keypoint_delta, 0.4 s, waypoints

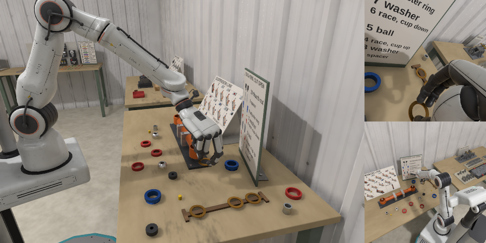R 74 442 726, 0 100 -2, 74 -1 -67, 27, tips 22 43 176, 34 88 178, 9 93 179, -14 61 80, -31 59 73. Base. Camera 549, -1 38 93, 100 3 0

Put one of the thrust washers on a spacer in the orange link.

R483473605506500485494501523t501513497i499496499m500491497r499500500l501500500 B500500500
